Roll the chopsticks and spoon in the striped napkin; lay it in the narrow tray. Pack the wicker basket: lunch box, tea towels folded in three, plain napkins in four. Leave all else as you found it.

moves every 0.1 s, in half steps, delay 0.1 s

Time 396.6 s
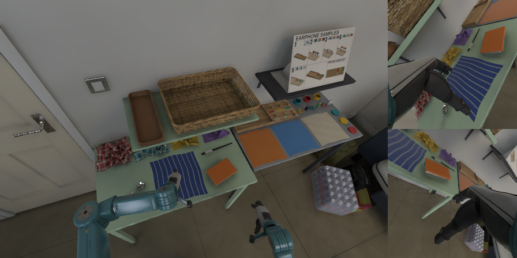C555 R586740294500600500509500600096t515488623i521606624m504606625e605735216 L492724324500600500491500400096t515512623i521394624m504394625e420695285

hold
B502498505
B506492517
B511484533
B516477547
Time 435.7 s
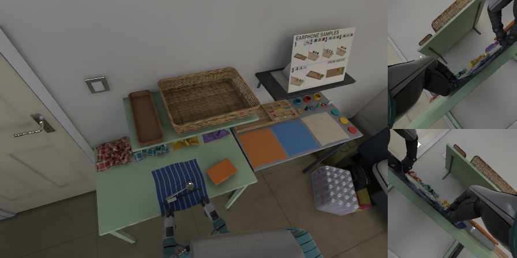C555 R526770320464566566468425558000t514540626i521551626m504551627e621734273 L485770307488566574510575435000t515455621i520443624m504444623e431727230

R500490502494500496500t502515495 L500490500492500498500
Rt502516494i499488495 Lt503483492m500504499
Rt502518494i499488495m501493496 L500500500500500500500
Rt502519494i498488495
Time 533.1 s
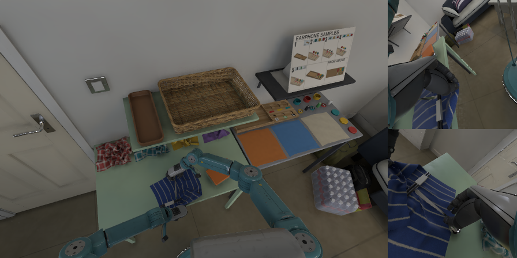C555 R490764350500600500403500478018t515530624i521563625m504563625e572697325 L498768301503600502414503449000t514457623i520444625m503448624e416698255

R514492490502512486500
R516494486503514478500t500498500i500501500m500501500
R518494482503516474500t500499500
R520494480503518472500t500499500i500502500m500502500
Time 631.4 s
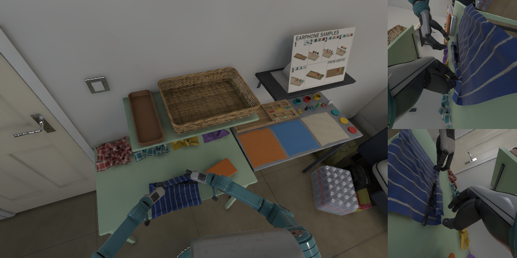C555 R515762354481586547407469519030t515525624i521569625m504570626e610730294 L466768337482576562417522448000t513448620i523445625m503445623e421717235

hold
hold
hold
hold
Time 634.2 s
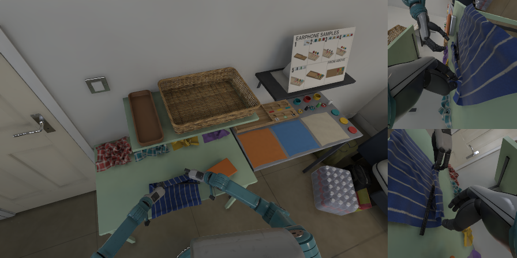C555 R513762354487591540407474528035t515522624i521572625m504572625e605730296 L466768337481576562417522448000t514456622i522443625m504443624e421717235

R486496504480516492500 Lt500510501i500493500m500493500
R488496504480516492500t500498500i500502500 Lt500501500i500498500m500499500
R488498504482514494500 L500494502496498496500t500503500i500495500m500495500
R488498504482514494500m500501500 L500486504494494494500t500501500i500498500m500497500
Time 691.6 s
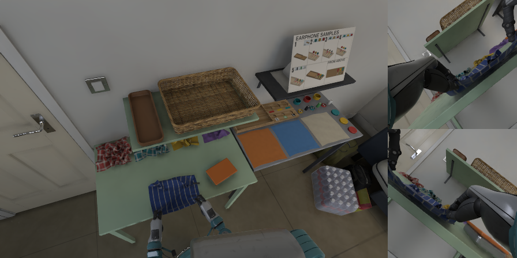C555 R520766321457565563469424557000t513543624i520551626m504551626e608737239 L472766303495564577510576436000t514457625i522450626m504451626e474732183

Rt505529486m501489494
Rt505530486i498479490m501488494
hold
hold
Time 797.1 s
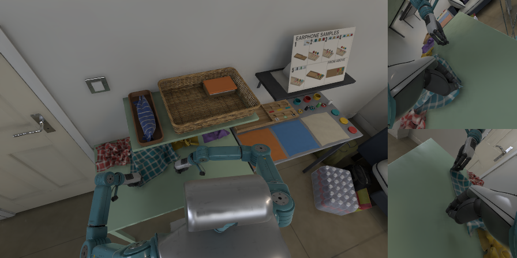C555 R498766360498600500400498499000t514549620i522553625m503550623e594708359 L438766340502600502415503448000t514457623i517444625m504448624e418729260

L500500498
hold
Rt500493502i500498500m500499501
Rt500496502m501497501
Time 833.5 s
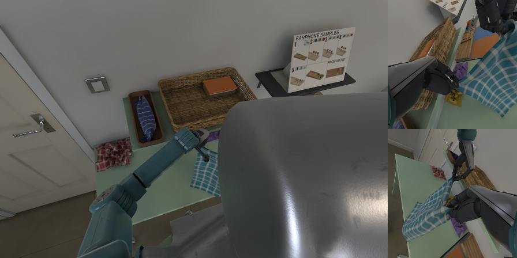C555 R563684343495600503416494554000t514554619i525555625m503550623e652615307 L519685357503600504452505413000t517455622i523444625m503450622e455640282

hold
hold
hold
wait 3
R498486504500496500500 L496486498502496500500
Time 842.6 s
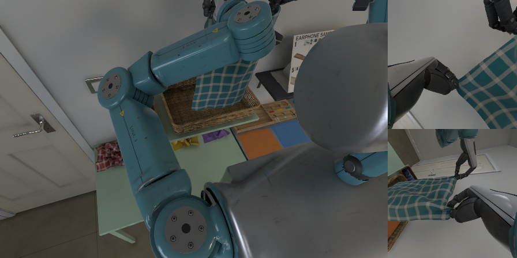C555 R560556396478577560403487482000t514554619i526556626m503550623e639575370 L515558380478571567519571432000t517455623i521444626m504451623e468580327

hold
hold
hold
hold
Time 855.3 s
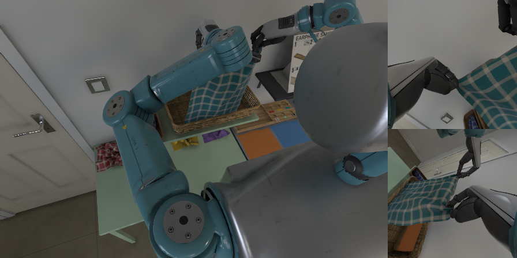C555 R559590400483586547402484493000t514554619i526556626m503550623e646594367 L512587386483586548523551417000t517455623i521444626m504451623e466595325

R491524538 L487526526
R491528538498502498500 L487528528498500500500
R491532538 L489530532498500500500
R489536540498502498500 L487534534
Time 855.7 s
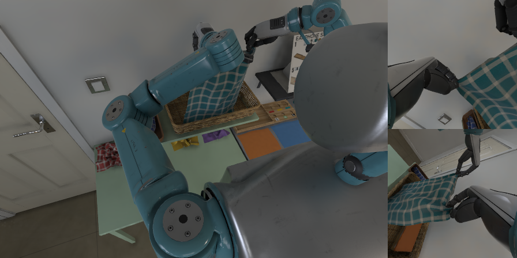C555 R556595407483587547401485493000t514554619i526556626m503550623e643596368 L510592392484587547523550416000t517455623i521444626m504451623e465598324

R487540542 L485538536496500498500
R487544544496500498500 L483540538
R487546544 L483542540496500498500
R487548544496502498500 L483544542e498512496
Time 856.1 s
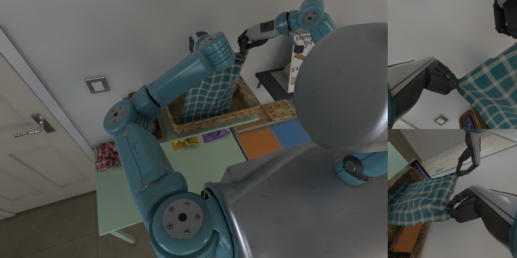C555 R554602415484588545401485493000t514554619i526556626m503550623e639599369 L508599399485588545524547415000t517455623i521444626m504451623e465602323

R487550546496502498500 L483546542496500500500
R487550544496502498500 L483546540496500500500
R489550542 L483544540496500498500
R491546538498502498500 L485542538
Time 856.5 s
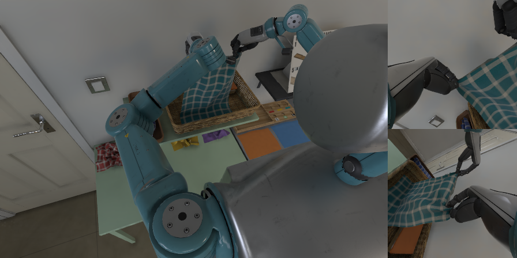C555 R550612424484589542401486494000t514554619i526556626m503550623e634602370 L505608408485589542525545414000t517455623i521444626m504451623e465604323

R491544536498502498500 L487538534498500500500
R493540532498502498500 L487534528498500500500
R495534528498502498500 L489530524498500500500
R497528522 L490524520498500500500i499523489
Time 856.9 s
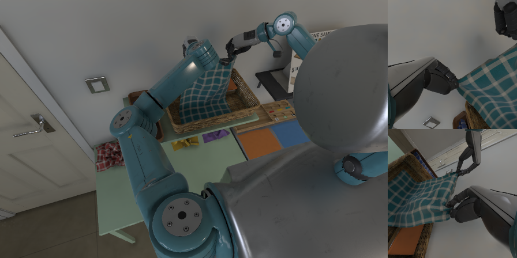C555 R548620431485590540401486494000t514554619i526556626m503550623e628604371 L502615415486590541525543413000t517455623i521444626m504451623e467607323

R498522516 L492518514
L494510508
R502508504
hold
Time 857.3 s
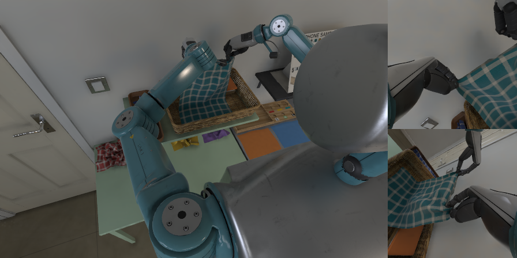C555 R547622433485590540401486495000t514554619i526556626m503550623e626604371 L501618417486591540525542413000t517455622i520444626m504451623e468607323

hold
hold
hold
hold
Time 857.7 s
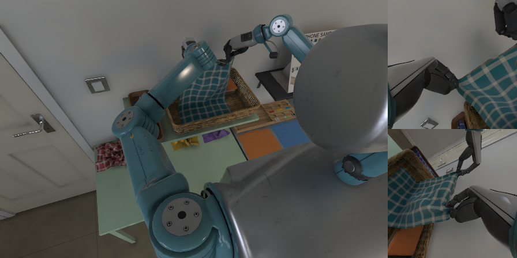C555 R547622433485590540401486495000t514554619i526556626m503550623e626604371 L501618417486590540525543413000t517455622i520444626m504451623e468607323

hold
L498504500498500500500
hold
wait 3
R504514498498500498500 L496508496
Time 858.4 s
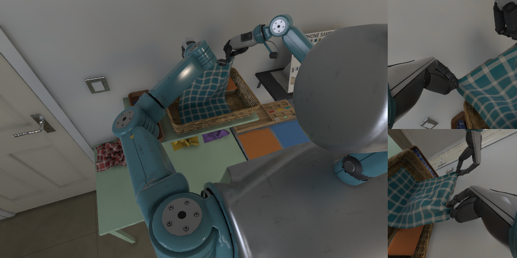C555 R547622433485590540401486495000t514554619i526556626m503550623e626604371 L501618417486591540525542413000t517455622i520444626m504451623e468607323

R504522492 L496516490498500500500
R502528486496502498500 L496526484
R502532482496502498500 L498532480496500500500
R504536480496502496500 L497534478496500498500e486512486
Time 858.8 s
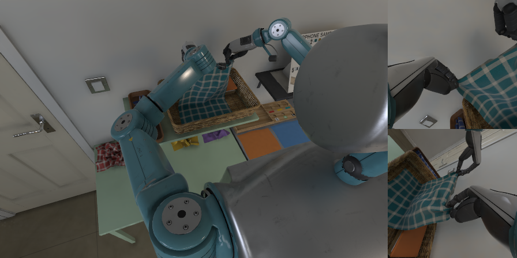C555 R547626431485591539401486495000t514554619i526556626m503550623e627606370 L501622415486591539525541412000t517455622i520444626m504451623e467609322

R503538478496502496500 L497534478496500498500
R505538476496500498500 L499536474494500498500
R507542472494500498500 L501540470
R509544468494502496500 L503544466494500500500
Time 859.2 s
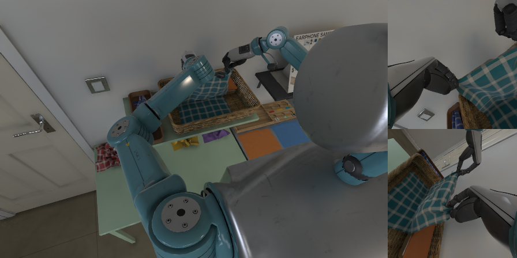C555 R547633425486592536401488495000t514554619i526556626m503550623e629610368 L502628409488592536526538411000t517454622i520443626m504451623e465612319

R509548464494502496500 L505546462492500498500
R511550460492500496500 L505548458490500498500
R513552458492500496500e528518483 L507550456492500498500
R513552456492502496500 L507550456492500498500
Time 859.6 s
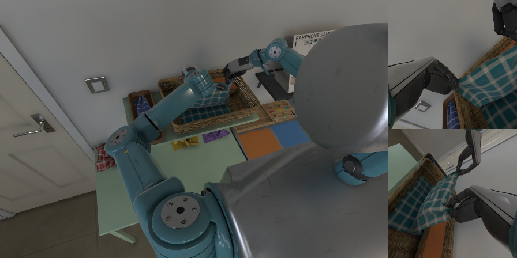C555 R549642417488594532401489495000t514554619i526556626m503550623e633614365 L503637401489594532526534410000t517454622i520443626m504451623e463618315

R513552456492502496500 L507550456490500498500
R513550458492500496500 L507548458490500498500
R513548460492500496500 L507544460492500498500
R511542466 L505540464494500498500
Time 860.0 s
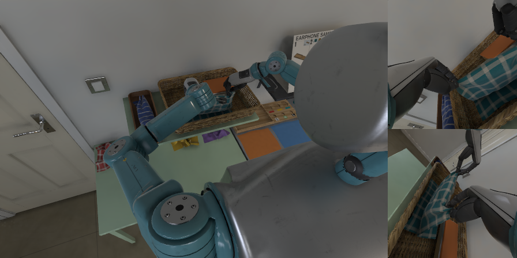C555 R551651408490596527401491496000t514554619i526556626m503550623e638618362 L505647392490596527527528408000t517454622i520443626m504451623e461623310

R511536470494502498500 L505536468494500498500e492512484
R509530478 L503528476494500498500
R508522484496500498500 L502520482
R506516492
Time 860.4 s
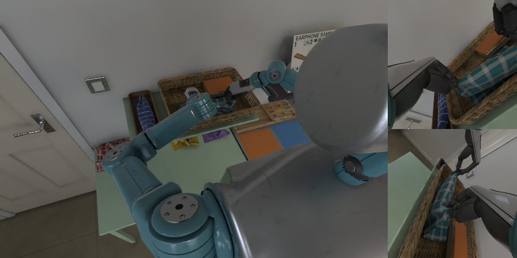C555 R552657402491597524400491497000t514554619i526556626m503550623e642621359 L506653386492597524527525407000t517454622i520443626m504451623e460626307

L500506496
hold
hold
L498504500
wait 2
R502510504500502498500 L496508502
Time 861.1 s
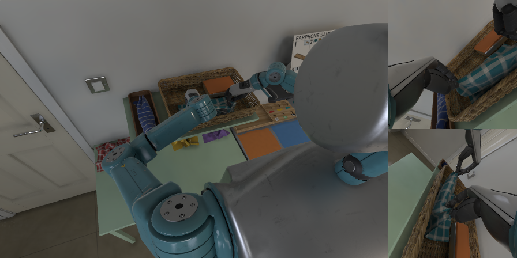C555 R552658401491597523400492496000t514554619i526556626m503550623e642622358 L507654385492597523527525407000t517454622i520443626m504451623e460627306

R500516508 L496516506498502500500
R500522510498500498500 L494522508
R500528512498500498500 L494526510496500500500
R498530514 L494528512
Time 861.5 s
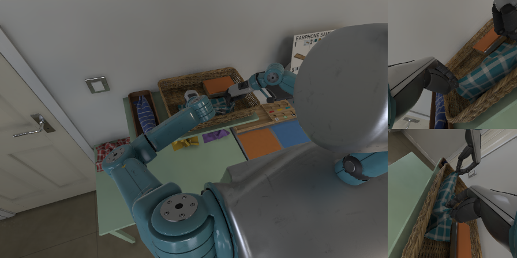C555 R552661402491597522400492496000t514554619i526556626m503550623e641622359 L506657386492597523527524407000t517454622i520443626m504451623e460627306

R498530516498502498500 L492530516
R496530520498500498500 L490532520498500500500
R495530522 L489534524
R495530526498498496500 L487536530496500498500
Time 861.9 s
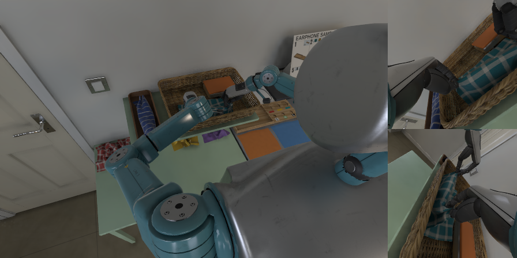C555 R551666406492598521400492496000t514554619i526556626m503550623e637624359 L505662390492597521527522406000t517454622i520443626m504451623e462628306

R493532532498496496500 L485538534
R491534536498496496500 L483538540
R491534536498494496500 L483540542498502500500
R491532536498494496500 L481538544496502500500
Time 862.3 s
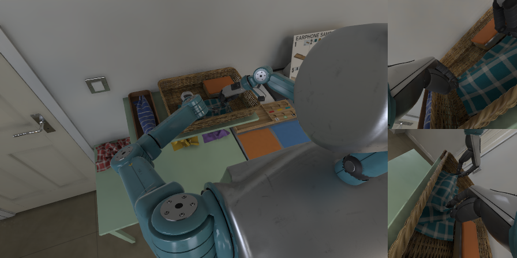C555 R548672413493598519400494493000t514554619i526556626m503550623e630624361 L502670398493598519528520406000t517454622i520443626m504451623e465629308

R491532536498494496500 L481538542e519490522
R493528532 L483534538498500500500
R495526528500496498500 L485530534
R497520524500496498500 L487524526498500500500
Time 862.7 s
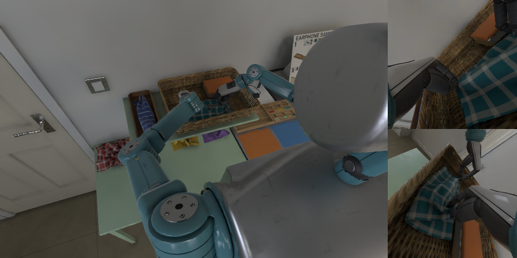C555 R546677419493598517401495489000t514554619i526556626m503550623e619623363 L499677407494598517527518405000t517454622i520443626m504451623e469628312

R500516516500498496500 L488518518
R502512508 L492512510
L494506502500500500500
R506506502500500498500
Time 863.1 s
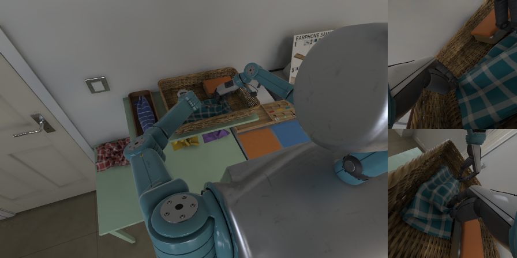C555 R545679422493598516401496487000t514554619i526556626m503550623e613621364 L498680410494598516527517405000t517454622i520443626m504451623e473627315

hold
L496504500
hold
R506510504498498496500 L496506500498500500500
R506514506498496496500 L496510502
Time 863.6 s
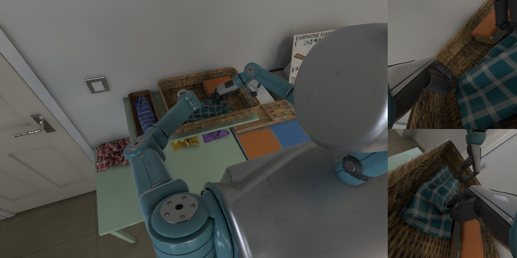C555 R545679423493598516401495487000t514554619i526556626m503550623e612621364 L498680410494598517527517405000t517454622i520443626m504451623e473627315

R504516512498494496500 L496512504496500500500
R504516512496492496500 L496514504496500500500
R504514512496494496500 L496514502496500500500
R504514508498496496500 L496512500
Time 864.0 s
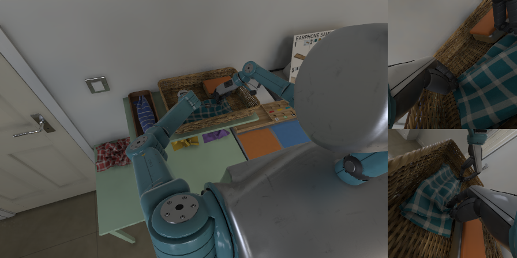C555 R545681424494599514402496482000t514554619i526556626m503550623e604617366 L499681411495599515527515405000t517454622i520443626m504451623e474627316

R506510504t504509495i494482492m501496498 L494506502498498500500t501482491i499519492m501503498
R510506502t502495502i495491496m501502500 L494504504t499495498i500509497m501497501
R514506504t501482505i496501499m501508501 L494502504t499509501i502499499m500491502
R514508504t501482506i496499500m501506502 L494502504t498509502i502501500m500492503
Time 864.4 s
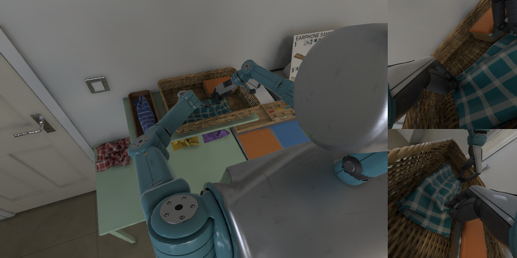C555 R544682425494599513402497480000t514554619i525557626m503550623e597613366 L498682411495599513528514405000t517455622i518443626m504451623e476627316

R508504502t501476506i497502499m500510502 L494502504t497514502i502497499m500488502
R506502502i497502499m500505501 L498502504t498507501i501498500m500496501
R508502502i499506500m500506501 L500500504t500507500i501494500m500495500
R506502502t500500499i500502500m500502500e488490500 L500500506t500501500i500497500m500499500
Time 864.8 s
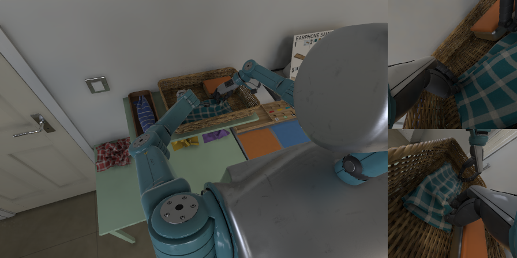C555 R547683426495599513402498481013t515531625i521559625m504559625e597612366 L497683412495599513528514405012t515467624i521441625m504439625e476626317

R506502502t500499499i501505500m500505500e484488500 Lt500504500i500494500m500495500
R504502500t500501500i501502500m500502500e488490500 L498500504t500501500i500498500m500498500
R506500502t500496500i500505500m500506500 L498498504t500505500i500495500m500495500
R506500502t500498500i500502500m500503500 L498498506t500502500i500499500m500499500
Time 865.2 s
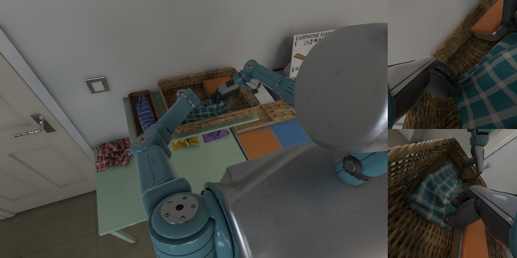C555 R548683427495599513402498481020t515529624i521564625m504564625e594610366 L497683413495599513528514405020t515470624i522436625m504436625e477626317

R506500502t500495500i500505500m500505500 L498500506t500506500i500495500m500495500
R506500502t500498500i500502500m500502500e512508502 L498500506t500502500i500498500m500498500
R504500502t500494500i500505500m500505500 L498498504t500506500i500494500m500494500
R506502500t500496500 L498498504
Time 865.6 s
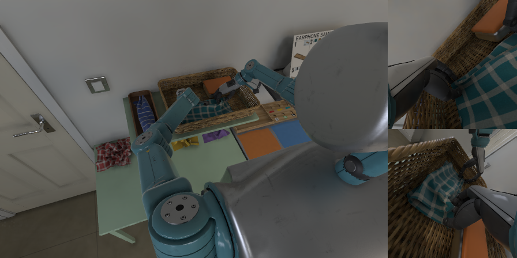C555 R549683427495599513402498481028t515526624i521568625m504569625e596611367 L497682414495599513528514405028t515475624i522432625m504432625e478625318

R502500500
Rt500498500i500502500
R500492502m500501500e516506502 L500494500m500499500
R502482502t500498500m500501500 L500484498t501501500i500499500m500499500
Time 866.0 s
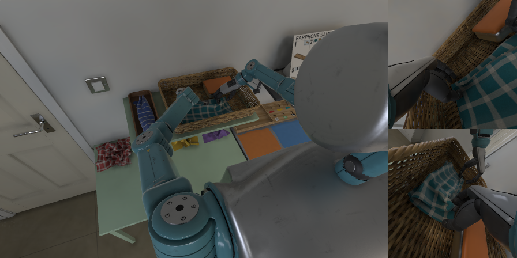C555 R550683427495599513402498481035t515522624i521572625m504572625e597611367 L496682415495599513528514405036t515479624i522428625m504428625e478625319

R504474500i500501500m500501500 L500474498
R504468498i500501500m500502500 L502470498t500502500i500498500m500499500
R504464498t500499500i500501500m500501500 L502466496
R504460498 L502464494t500501500
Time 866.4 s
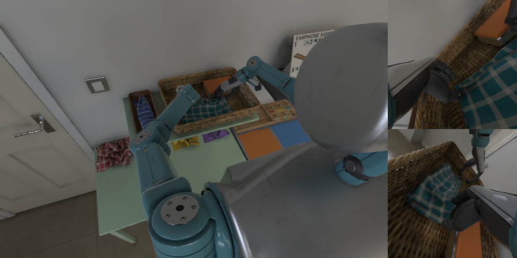C555 R550678427495599513402498481038t515520624i521574625m504574625e605614367 L497677415495599513528514405038t515480624i522426625m504426626e476624318

R508454496502502502500 L500456490502502500500
R512448492504506504500 L498448482
R518444486508510506500 L499442474504500502500e464488489
R520440484510514506500 L499440470508500502500e460488485
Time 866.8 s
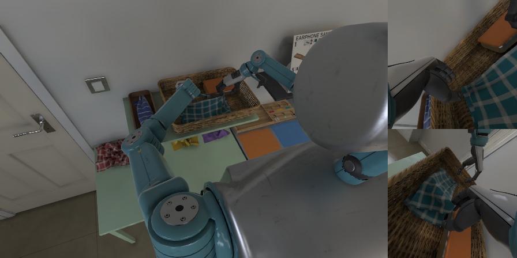C555 R552668426495599515402497483039t515520624i521574625m504574625e616615367 L497668412495599514527515405040t515481624i522425625m504426626e471622317

R518448484508512506500 L499450472506500502500
R512460486506508506500 L497462478504500502500
R506480492504504504500 L498480488
R502494498502502502500
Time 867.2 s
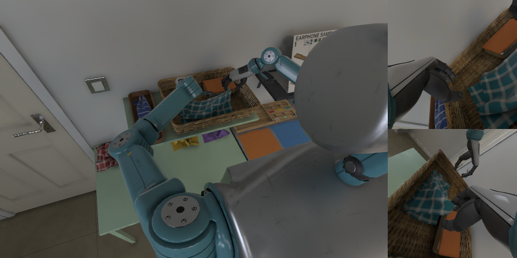C555 R555657423492597522401494491039t515520624i521574625m504574625e630616365 L496657407493598519527520406040t515481624i522425625m504426626e464620314

L500500500
hold
hold
hold
R502498496500502500500 L506506510502502502500t500499500i499501500m500502500
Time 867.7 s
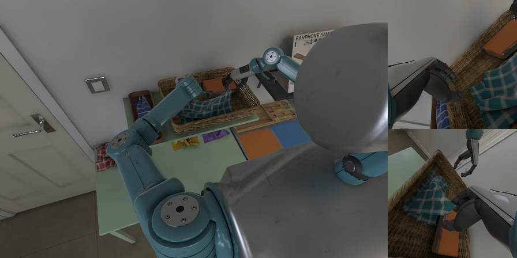C555 R555656423492597523401494492039t515520624i521574625m504574625e631617365 L496656406493598519527520406040t515481624i522425625m504426626e463620314

R504498490498504500500 L513510522504506504500t500497500i499502500
R508500486498508500500 L521514532506508506500t501488498i499507499m500504499
R510502482498508502500t500501500 L525516537508510508500t500496500i500504500m500505500
R511502478498510502500i500499500m500499500e532500491 L527520543510512508500t500498500i500504500
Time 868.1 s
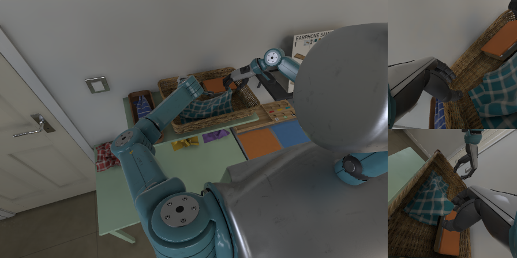C555 R556656421492597522400493495039t515520624i521574625m504574625e633617364 L499658410492597522523523406034t515477624i521428625m504428625e467621316

R511498478498512502500i499500500 L527522547510512508500t500497500i500502500m500502500
R511500476496512502500i500499500 L527524547510512508500t500500501i500501500m500502500
R513500474496510502500i500501500 L527524547510512506500t500497500i500504500m500504500
R513500474498510502500i500499500 L527526543510512506500t499497500m500504500
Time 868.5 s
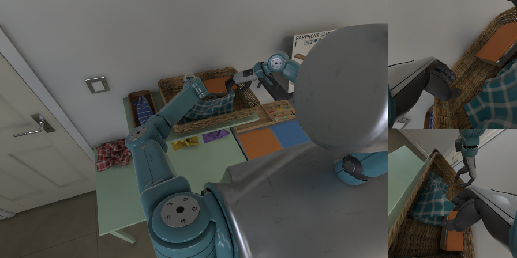C555 R559656416493597521400492503038t515520624i521574625m504573625e640618362 L504663420488595529513530406025t516472624i521432625m504432625e475621320

R511500476498512502500i500501500 L525528537510510506500t500496500i500504500m500505500
R509500478496512502500t500504500i500497500m500499500 L521528528508506504500t500496500i500504500
R510500480496510502500t500501500i500499500 L514528518504504502500t500495499i500503499m500502499
R510500484498510502500t500503500i500498500m500498500 L512532512t500499500i500501500m500501500e530494507
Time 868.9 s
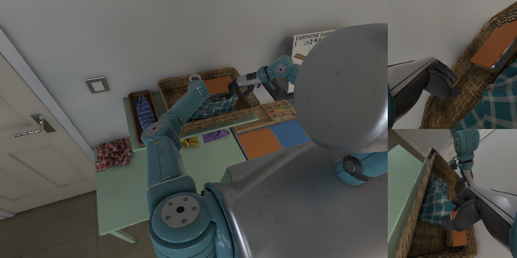C555 R561656411493598520401491512037t515521624i521573625m504573625e646618359 L509668429487592536506537407017t515469624i521436625m504438625e485621324

R508500488500508502500t500499500i500500501m500499500 L510534508t500497499i500502499m500502499e526490509
R506502492500508502500i500500501 L508534506t501490497i500506498m500504499e528490509
R506502494498508502500i500500499m500501500 L506536504t500501500i500499500m500499500e532496507
R506504494498508502500i500500499 L506534504t500498499i500501500m500501500e540498505
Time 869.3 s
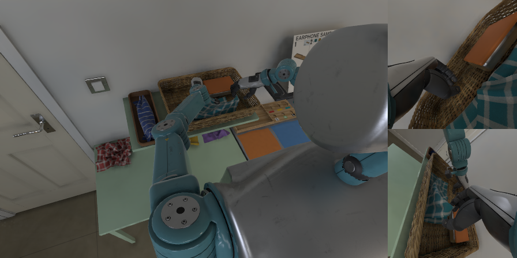C555 R563656408493598520402489518035t515522624i521572626m504572625e649619357 L512676430487592536505537407009t516464623i521440624m504440624e492619326

R506508494500506500500 L504534504t499506502i500497502m500498501
R504508496500506500500 L504526502t500501500i500499500m500500501
R504508498500506502500 L502516502t500496499i500502499m500501499
R504506498500504502500 L500508500t500502501i500500501m500499500
